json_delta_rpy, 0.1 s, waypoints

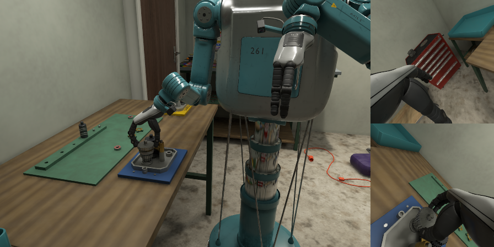R 353 -352 94, 1 -2 -100, 26 -97 2, 52, tips 14 13 124, 24 80 125, 6 80 126. L 468 66 316, 0 0 -100, -100 0 0, 96, tips 15 12 123, 21 -106 124, 4 -106 125. Base. Camera 1014 95 471, -85 -38 -37, -40 91 -2

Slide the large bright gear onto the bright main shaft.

{"right": {"position": {"x": 0.0, "y": -1.2, "z": 15.8}, "grip": 0.58, "thumb": {"thumb_x": 0.0, "thumb_y": -1.9, "thumb_z": 0.0}, "index": {"index_x": 0.0, "index_y": 2.5, "index_z": 0.0}, "middle": {"middle_x": 0.0, "middle_y": 1.9, "middle_z": 0.0}}, "left": {"position": {"x": 0.4, "y": -0.1, "z": -0.1}}, "base": {"forward": -0.1, "left": 0.0, "turn_left": 0.0}}
